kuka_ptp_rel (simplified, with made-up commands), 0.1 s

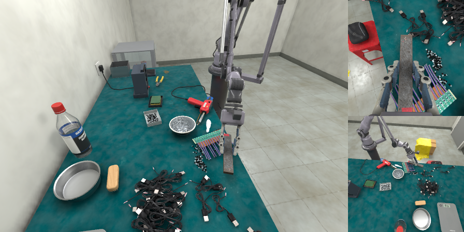R joints -30 44 153 -3 54 5, 511 286 815, 53 26 -81, 44 -90 0, 31. Camera 934 398 1282, -60 -52 -61, -63 77 -4

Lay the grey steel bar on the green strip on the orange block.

PTP_REL {A1 -0.76, A2 -0.54, A3 1.05, A4 -3.49, A5 0.80, A6 6.02}
GRIP(0.3)
